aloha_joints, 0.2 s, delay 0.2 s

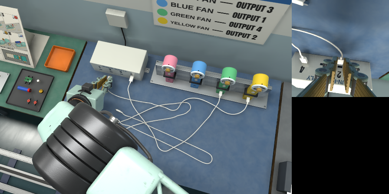R joints 25 77 74 97 -43 -41, 833 -635 56, -5 -72 -69, 100 -6 -1, 15. Torso joints 352. Base. Camera 480 -255 1060, 15 -31 -94, -97 -21 -9
[0.445, 1.346, 1.300, 1.701, -0.747, -0.715, 0.08, 0.352, 0.000, 0.000, 0.000]

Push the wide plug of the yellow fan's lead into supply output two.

[0.452, 1.351, 1.283, 1.707, -0.747, -0.731, 0.05, 0.352, 0.000, 0.000, 0.000]
